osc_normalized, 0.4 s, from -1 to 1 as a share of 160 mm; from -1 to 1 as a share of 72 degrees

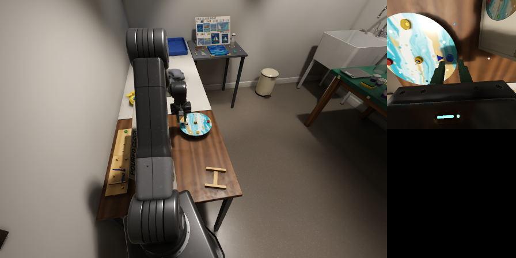R 581 -262 97, 8 -3 -100, 25 97 -1, 28. Base. Camera -95 -35 775, 62 -28 -73, -41 -91 0

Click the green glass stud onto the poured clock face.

[0.122, 0.330, 0.432, 0.003, 0.004, 0.134, 0.43, 0.000, 0.000, 0.000]
